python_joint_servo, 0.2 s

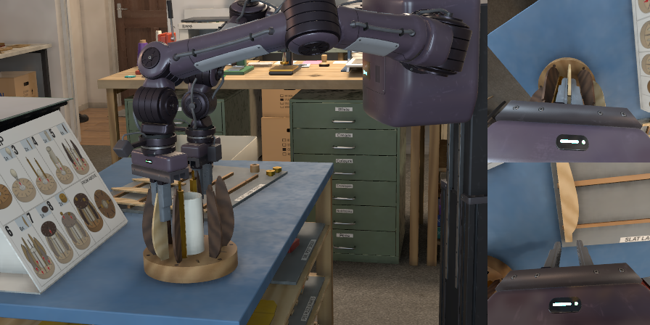R joints 97 25 -112 89 -71 6 8, 509 -110 65, 0 0 -100, -56 -83 0, 31. L joints 105 24 -123 62 -72 25 -15, 617 231 124, 0 0 -100, 61 -80 0, 4. Torso joints 771. Base. Camera 668 1697 574, -14 -96 -24, -99 15 -4
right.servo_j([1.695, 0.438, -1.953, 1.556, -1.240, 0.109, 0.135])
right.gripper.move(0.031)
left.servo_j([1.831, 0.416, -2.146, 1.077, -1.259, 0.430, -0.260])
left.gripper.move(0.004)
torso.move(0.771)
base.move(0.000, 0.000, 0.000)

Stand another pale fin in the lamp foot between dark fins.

right.servo_j([1.671, 0.431, -1.963, 1.537, -1.220, 0.094, 0.125])
left.servo_j([1.831, 0.417, -2.146, 1.077, -1.260, 0.430, -0.260])
left.gripper.move(0.019)
